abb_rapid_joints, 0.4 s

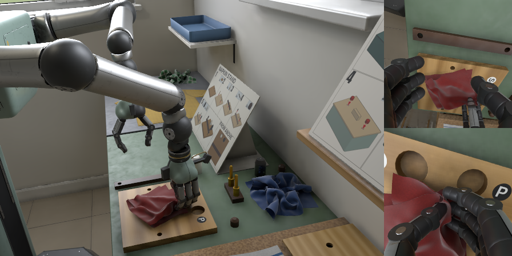R joints 100 34 -129 86 -57 10 -155, 575 -262 43, 0 0 -100, 48 -88 0, 0, tips 0 -10 146, 23 3 147, 0 7 149, -23 3 147. L joints 98 9 -101 105 -67 2 20, 442 -84 151, 3 -21 -98, 97 24 -2, 59, tips 0 39 145, 23 -38 147, 0 -38 147, -23 -38 147. Torso joints 730. Base. Camera 561 -1077 662, 6 90 -43, 99 -9 -6
T_ROB_R: MoveAbsJ [100.0,33.6,-128.7,86.4,-57.1,10.2,-155.4], vmax, fine, tool0;
T_ROB_R: g_MoveTo 0.0;
T_ROB_R: Set_thumb [0.0,-10.3,146.4];
T_ROB_R: Set_index [23.0,2.9,146.6];
T_ROB_R: Set_middle [0.0,7.4,148.6];
T_ROB_R: Set_ring [-23.0,2.9,146.8];
T_ROB_L: MoveAbsJ [97.9,9.1,-100.7,104.9,-67.1,1.9,20.1], vmax, fine, tool0;
T_ROB_L: g_MoveTo 59.1;
T_ROB_L: Set_thumb [0.0,39.2,145.2];
T_ROB_L: Set_index [23.0,-38.3,146.6];
T_ROB_L: Set_middle [0.0,-37.6,146.9];
T_ROB_L: Set_ring [-23.0,-38.0,146.5];
Set_torso [730.0];
Set_base [0.0,0.0,0.0];

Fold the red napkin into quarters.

T_ROB_R: MoveAbsJ [99.9,33.5,-128.7,86.3,-57.0,10.2,-155.5], vmax, fine, tool0;
T_ROB_R: Set_thumb [0.0,4.8,139.5];
T_ROB_R: Set_index [23.0,-2.7,143.7];
T_ROB_R: Set_middle [0.0,-3.5,143.5];
T_ROB_R: Set_ring [-23.0,-2.5,144.4];
T_ROB_L: g_MoveTo 59.6;
T_ROB_L: Set_thumb [0.0,38.9,145.2];
T_ROB_L: Set_index [23.0,-38.8,146.5];
T_ROB_L: Set_middle [0.0,-37.3,147.0];
T_ROB_L: Set_ring [-23.0,-37.6,146.6];
Set_base [0.0,0.1,0.0];
